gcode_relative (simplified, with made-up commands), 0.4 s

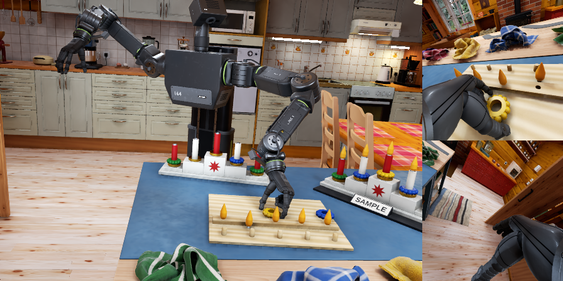R 493 -282 337, 0 0 -100, 100 0 0, 81, tips 13 -10 103, 18 89 104, 3 90 105, -11 90 102, -24 88 86. L 562 506 20, 38 -16 -91, -39 -92 0, 42, tips 13 -2 104, 12 -76 105, 5 -37 62, -9 -34 55, -18 -33 50. Base. Camera 1519 724 480, -88 -39 -26, -42 91 7

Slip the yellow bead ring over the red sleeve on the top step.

T2 G91 G1 X-0.1 Y-0.3 Z0.3 A0.0 B0.0 C0.0 S28.3
T2 M100 (thumb) -0.5 -5.2 0.1
T2 M100 (index) 0.0 9.6 0.1
